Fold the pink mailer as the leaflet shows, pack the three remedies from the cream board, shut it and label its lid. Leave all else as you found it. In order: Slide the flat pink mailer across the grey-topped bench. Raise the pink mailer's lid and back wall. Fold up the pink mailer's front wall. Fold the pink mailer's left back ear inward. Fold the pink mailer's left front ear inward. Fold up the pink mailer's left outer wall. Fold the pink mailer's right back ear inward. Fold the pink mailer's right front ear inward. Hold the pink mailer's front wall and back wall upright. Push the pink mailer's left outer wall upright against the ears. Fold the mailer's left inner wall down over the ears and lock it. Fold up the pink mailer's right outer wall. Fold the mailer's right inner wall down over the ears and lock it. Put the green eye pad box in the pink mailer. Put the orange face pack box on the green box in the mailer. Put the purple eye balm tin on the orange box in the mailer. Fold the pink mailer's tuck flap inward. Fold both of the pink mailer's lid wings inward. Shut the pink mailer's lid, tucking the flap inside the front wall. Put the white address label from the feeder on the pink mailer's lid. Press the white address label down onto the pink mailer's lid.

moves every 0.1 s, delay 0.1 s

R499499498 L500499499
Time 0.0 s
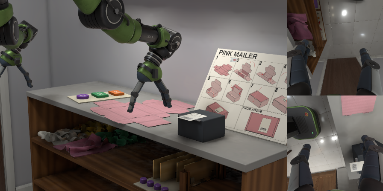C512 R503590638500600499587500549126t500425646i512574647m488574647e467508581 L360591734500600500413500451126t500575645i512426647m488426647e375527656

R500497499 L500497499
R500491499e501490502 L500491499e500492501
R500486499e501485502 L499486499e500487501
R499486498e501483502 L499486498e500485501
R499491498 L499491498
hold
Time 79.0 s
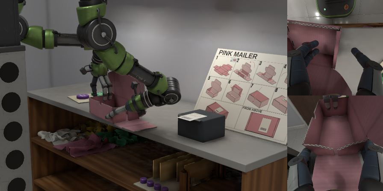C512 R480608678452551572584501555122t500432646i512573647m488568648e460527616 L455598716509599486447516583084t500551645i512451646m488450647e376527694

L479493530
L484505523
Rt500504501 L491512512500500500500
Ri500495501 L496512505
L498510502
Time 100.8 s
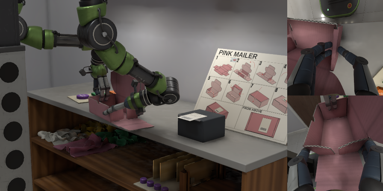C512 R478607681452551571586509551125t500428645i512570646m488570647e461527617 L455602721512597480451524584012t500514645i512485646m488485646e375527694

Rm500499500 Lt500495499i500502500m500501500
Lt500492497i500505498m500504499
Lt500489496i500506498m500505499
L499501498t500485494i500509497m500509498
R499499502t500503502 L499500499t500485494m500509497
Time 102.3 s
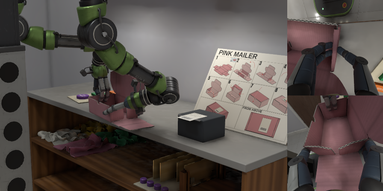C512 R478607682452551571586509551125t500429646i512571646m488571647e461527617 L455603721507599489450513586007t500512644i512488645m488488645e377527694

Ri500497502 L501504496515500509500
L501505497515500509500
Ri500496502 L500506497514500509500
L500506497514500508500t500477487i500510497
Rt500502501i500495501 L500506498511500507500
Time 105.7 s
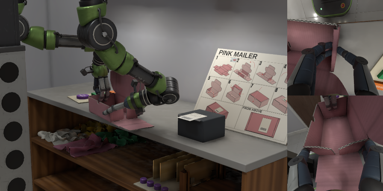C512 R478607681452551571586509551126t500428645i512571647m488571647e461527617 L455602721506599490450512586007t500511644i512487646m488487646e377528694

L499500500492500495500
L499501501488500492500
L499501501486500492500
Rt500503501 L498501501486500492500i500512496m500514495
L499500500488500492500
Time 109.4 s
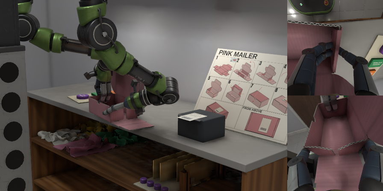C512 R478607682452551571586509551125t500429645i512570647m488570647e461527617 L455604721491598517450481585004t500510643i512488645m488489645e386527694

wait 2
L500502499t500489495i500505499m500506498
L500500499t500499500i500501500m500501500
Rt500502501 L499499499t500501500i500499500m500499500
Ri500498501 L499498499
Li500499500
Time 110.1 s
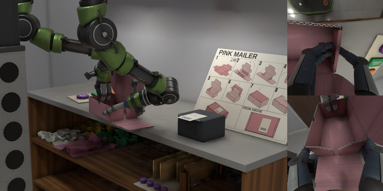C512 R478607682452551572586509551125t500429645i512570647m488570647e461527617 L455603721491598517450480585008t500513644i512488645m488488645e386527694

L499497499
Ri500499501 L499493500496500498500
L499488500492500496500t500497499
L498484501487500493500t500497498
L498481502485500491500t500496498
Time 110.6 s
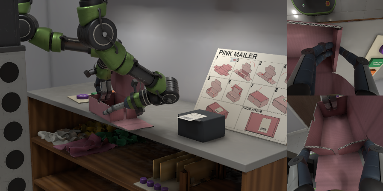C512 R478607682452551572586509551125t500429646i512571647m488570647e461527617 L455601720493599512450486585009t500513644i512487645m488488645e385527694

L497482503483500490500
Rt500501501i500498500 L497483504483500489500t500496498
L496487506482500489500
L495491508483500489500m500501500
L494496508487500492500
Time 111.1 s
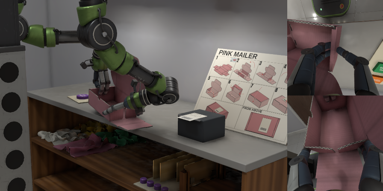C512 R478607682452551572586509551124t500429646i512569647m488570647e461527617 L454595722507599488450513585008t500511642i512486646m488486645e376528694

Ri500501500 L494500507491500494500t500497500
Rt500499499 L496501505i500502499m500503499
Lt500498500
Lm500504499
Li500503499
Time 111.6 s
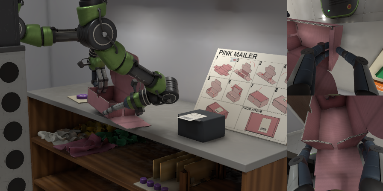C512 R478607682452551572586509550124t500429646i512570647m488570647e461527617 L453595724513597478451526583007t500510643i512486646m488486646e373527693

Lt500499500m500505498
hold
R502498496499502499500 Li500504499
R506497489498506497500 Lt500499500m500505498
R513497479501509493500 L498501498500499500500i500504498m500505497
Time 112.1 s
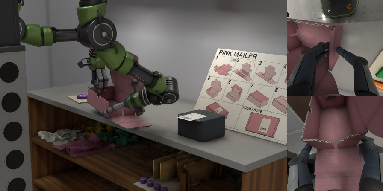C512 R478607682453552572586509550125t500429646i512570647m488570647e460527617 L453595724513597478451525583007t500511643i512486646m488486646e373527693

R520498469506509489500 L495503496500498500500
R524499463512507485500 L492506493501495500500m500506497
R525500461516504482500 L489508491501493500500t500499499
R521500464519503479500 L488510490501492501500
R514498468521504478500 L487511489501491501500
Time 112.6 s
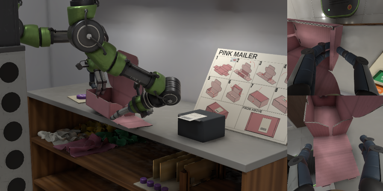C512 R487606669470549582591488540125t500429646i512570647m488570647e452527612 L451597722514597480447525581007t500512643i512487645m488487645e372527692

R508496473520505479500 L488512490502492501500
R503494477519505480500 L488514491503493502500i500503499
R501495483515505484500 L491514493504495503500
R500497489509503490500 L495513495504497503500t500497499
R500498495 L498509498503498503500
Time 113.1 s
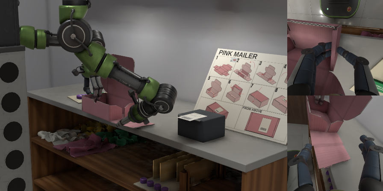C512 R491604660487531594585456527125t500429646i512570647m488570647e445527611 L447602718513598484438520576007t500512643i512488645m488488644e369527692

Lm500504499
hold
Li500501500
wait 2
R496497499503496494500t500496500i500504500m500504500 Lt500508501i500490501m500493501
R492494498505492487500 L499500499t500521502i500478501m500480501
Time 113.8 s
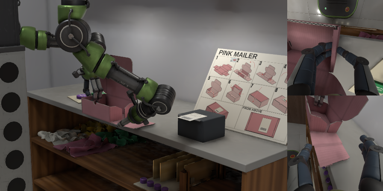C512 R491604659488530595584453526125t500429646i512570647m488570647e443527611 L446604718511599487437517576006t500512643i512488645m488489644e370527692

R487491497509487478500m500503500 Lt500531502i500472501m500467501
R484488496511484473500 L500498499t500534501i500470501m500467501
R481486495513481469500 L502501495502500501500t500522501
R481485495513480468500 L506504491505501503500
R480485495513480467500 L511508486507501506500i500495500m500496500
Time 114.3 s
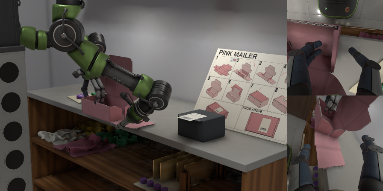C512 R486600658479524595563429531126t500425645i512574647m488574647e437527611 L447604718511599487437517576076t500548645i512455647m488454646e370527692

R481485495513480467500 L514510483509501507500t500501500
R481485495513480467500 L514511482509500507500
R481487496514481468500 L512510484508500506500
R478498500513482472500 L508510489506500505500
R475511505512484477500 L503510494504500504500
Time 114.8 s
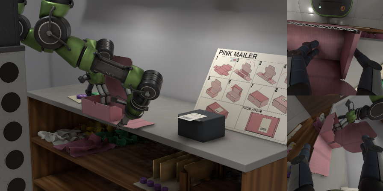C512 R478594656463520591515405527126t500425645i512574647m488574647e426525611 L451608712502600498437503577083t500551646i512451647m488450646e379527694

R476522509509488485500 L501510497503500503500
R480525510506492493500 L499509499
R488520507
R494511504 Li500499500
L499504500
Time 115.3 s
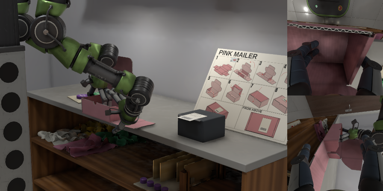C512 R470601659452518586492402515126t500425645i512574647m488574647e425524609 L452611711499600502437497577083t500551646i512451646m488450646e383527694

hold
Li500498501
Lm500499501
R503501502t500509500i500491500m500491500 L499504500
R510505507501500500500t500512500i500488500m500488500 L499505500t500500499
R517505512t500511499i500490499m500489499 Li500497501
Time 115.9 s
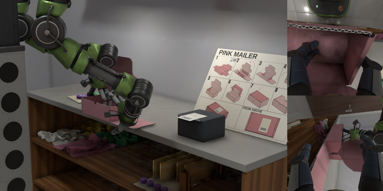C512 R470602660452518586492402516123t500429646i512569648m488569647e425524609 L452611711499600501437498578083t500551646i512451646m488450646e383527694

R522503517t500502500i500501500m500499500
R521495516t500511502i500493501m500492501
R514484511t500504501i500498500m500497500 Lt500500501
R509476509t500513501i500490501m500490501 Li500496501
R505471512t500519500i500486501m500486501 L498505499502500502500m500498501
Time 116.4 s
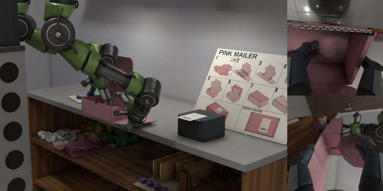C512 R477601665452517586492401515102t500441647i512560648m488558647e432526608 L453611711500600501437499577084t500552645i512451647m488451647e383527694

R506473516503500501500t500497499i500502499m500503499
R506476518509500504500t500492498
R506482517514500508500t500486498 Li500496500
R505487515519500511500t500492498 Lm500498500
R503492512519500511500
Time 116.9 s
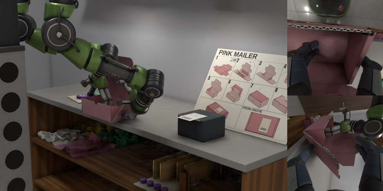C512 R479591671451507587496400506108t500435645i512560647m488560647e433526607 L453611711499600501436499577084t500551646i512451647m488451647e383527694

R501496509516500509500t500501500
R500498506511500506500t500503501
R499499503t500504502 Li500495500m500497500
Rt500505502
Rt500506502
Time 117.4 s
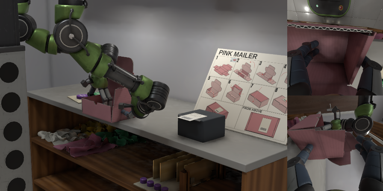C512 R480589674451487586506401489111t500433644i512561647m488560646e441527609 L453611711499600501437498577084t500552646i512451646m488450647e383527694

R499499500501500500500t500506502
Rt500506501
Rt500506501
Rt500504501m500499500
R500502502501499501500t500509500i500491500m500490500 Li500495501
